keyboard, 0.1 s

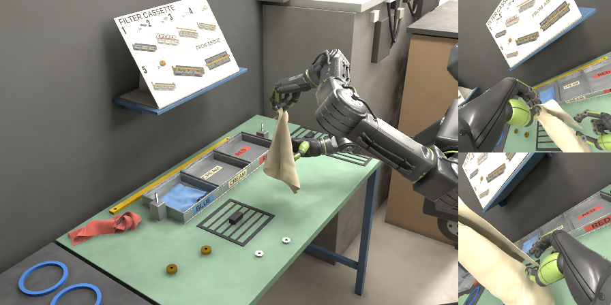R 143 760 1341, -75 21 -63, -65 0 76, 27, tips 15 27 124, 24 69 125, 6 68 125, -10 40 66, -21 39 59. L 136 571 1304, -25 97 8, 91 26 -32, 0, tips 17 -45 122, 24 -58 125, 7 -55 124, -10 -42 56, -22 -42 51. Base. Camera 915, -2 48 88, 100 5 0

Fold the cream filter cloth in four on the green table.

R> r1 s2 x11 thumb 1 11 -3 index -1 -6 -1 middle 0 -5 -2 ring 0 0 -2 little 0 0 -2
